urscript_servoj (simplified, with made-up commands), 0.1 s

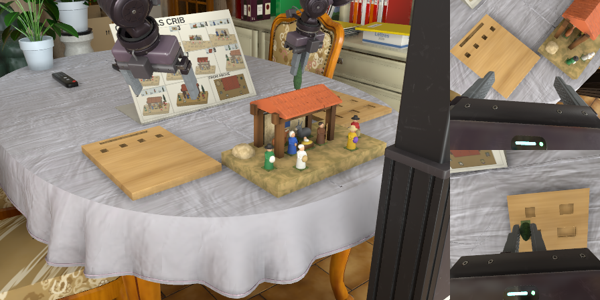R joints 10 28 -20 79 -44 -55 64, 503 -254 884, 26 0 -97, -1 -100 0, 19. L joints 57 100 -114 121 -14 4 40, 278 317 991, 30 -44 -85, -83 -56 0, 110. Torso joints 945. Base. Camera -487 718 1252, 74 -52 -42, -58 -81 -2
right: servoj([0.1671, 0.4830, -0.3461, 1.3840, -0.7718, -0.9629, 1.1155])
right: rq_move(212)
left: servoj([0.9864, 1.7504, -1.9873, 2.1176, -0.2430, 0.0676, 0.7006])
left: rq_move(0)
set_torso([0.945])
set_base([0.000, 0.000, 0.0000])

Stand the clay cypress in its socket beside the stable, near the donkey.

right: servoj([0.0356, 0.5117, -0.3558, 1.5640, -0.7614, -1.0119, 1.1886])
right: rq_move(254)
set_base([0.000, 0.000, 0.0001])
